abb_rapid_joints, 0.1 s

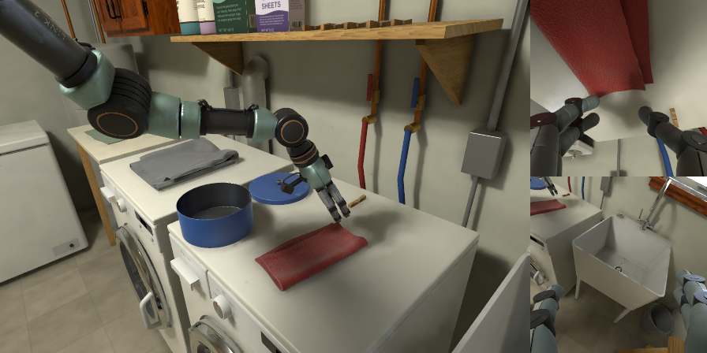R joints 27 28 77 77 -78 2, 639 -264 317, 44 72 -54, 89 -29 35, 126, tips 0 -75 146, 12 74 147, -12 74 147. L joints 11 36 64 37 -53 -89, 543 547 89, 44 10 -89, -28 96 -3, 44, tips 0 31 146, 12 -30 147, -12 -30 147. Torso joints 930. Camera 466 -113 492, -11 90 -43, 99 10 -6
T_ROB_R: MoveAbsJ [26.8,27.5,76.6,76.7,-77.7,1.8], vmax, fine, tool0;
T_ROB_R: g_MoveTo 126.1;
T_ROB_R: Set_thumb [0.0,-74.9,145.6];
T_ROB_R: Set_index [11.5,73.6,146.7];
T_ROB_R: Set_middle [-11.5,73.6,146.7];
T_ROB_L: MoveAbsJ [10.6,35.9,64.2,37.0,-52.5,-88.9], vmax, fine, tool0;
T_ROB_L: g_MoveTo 44.3;
T_ROB_L: Set_thumb [0.0,31.4,145.5];
T_ROB_L: Set_index [11.5,-29.9,146.9];
T_ROB_L: Set_middle [-11.5,-30.0,146.6];
Set_torso [930.2];

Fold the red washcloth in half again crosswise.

T_ROB_R: MoveAbsJ [26.9,27.4,76.5,76.6,-77.7,1.8], vmax, fine, tool0;
T_ROB_L: MoveAbsJ [14.1,33.1,66.1,26.9,-64.9,-66.5], vmax, fine, tool0;
T_ROB_L: g_MoveTo 44.6;
T_ROB_L: Set_thumb [0.0,31.5,145.6];
T_ROB_L: Set_index [11.5,-30.3,147.0];
T_ROB_L: Set_middle [-11.5,-30.1,146.6];
